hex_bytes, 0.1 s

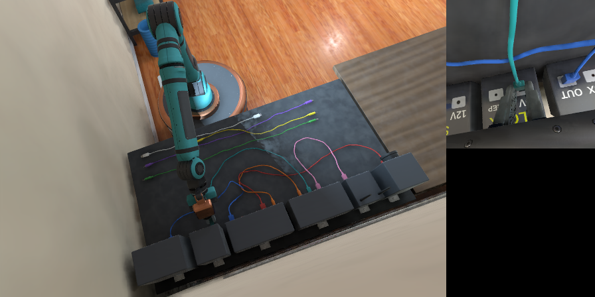R -165 1082 153, 24 64 -73, 95 0 32, 15. Camera 1133, -10 92 38, 99 11 0

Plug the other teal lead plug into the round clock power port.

7E9800818800800800FFF
